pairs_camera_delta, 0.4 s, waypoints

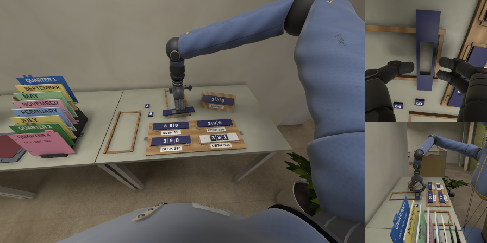R -28 -93 805, -1 65 76, 17 75 -64, 48, tips 0 -36 158, 15 34 160, -15 34 160. Base. Head 1 50. Camera 606, 0 -64 -77

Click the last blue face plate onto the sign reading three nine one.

position x=+0 y=+19 z=+24 rotation rx=-0.1 ry=+0.0 rz=-0.7 grip=+1 thumb thumb_x=+0 thumb_y=+0 thumb_z=+0 index index_x=+0 index_y=+0 index_z=+0 middle middle_x=+0 middle_y=+0 middle_z=+0 | base forward=+0 left=+0 turn_left=+0.0
